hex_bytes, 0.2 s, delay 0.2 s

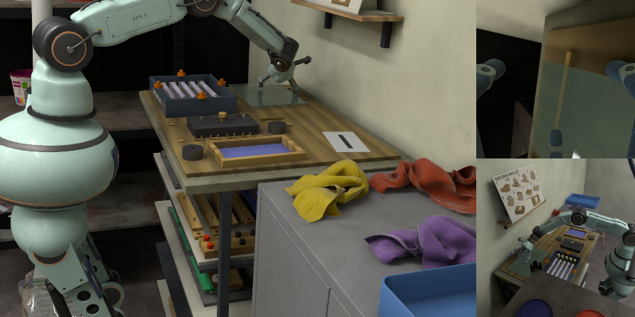R 161 429 1853, 4 54 84, -20 83 -52, 121, tips 0 -69 146, 58 35 146, -59 34 147. Base. Camera 495, 1 37 93, 100 -3 0

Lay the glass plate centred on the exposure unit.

7E08CF62E8828137BA25580080080081B7D9810800800800800800800
